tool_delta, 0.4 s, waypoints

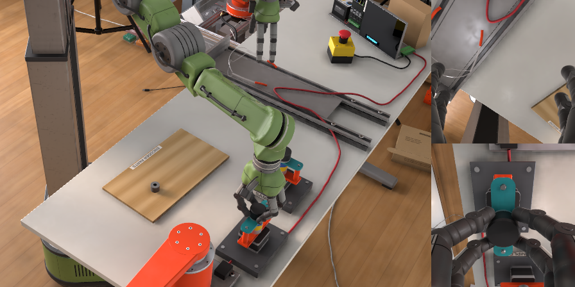R 169 1074 961, 0 100 0, -84 0 54, 18, tips 20 -16 146, 18 18 146, -18 17 146, -18 -16 146. L 197 980 1520, 0 100 0, 10 0 -99, 126, tips 18 74 147, 18 -74 147, -18 -74 147, -18 74 147. Base. Camera 1207, 4 67 74, 100 -7 0

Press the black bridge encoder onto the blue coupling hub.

R500500500500500500520t498488500i500510500m500511500r500489500 L500500500500500500500 B500500500
